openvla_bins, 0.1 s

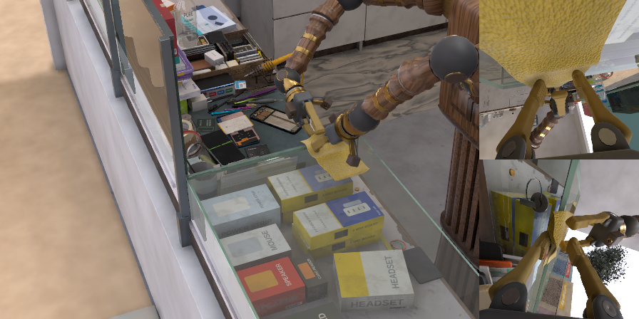R 203 -64 2074, 34 73 -59, 3 -64 -77, 28. L 220 -45 2028, -32 26 91, -85 35 -40, 45. Camera 1365, -5 -79 -61

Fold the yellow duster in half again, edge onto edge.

128 128 129 128 128 128 0 128 128 128 128 128 128 116
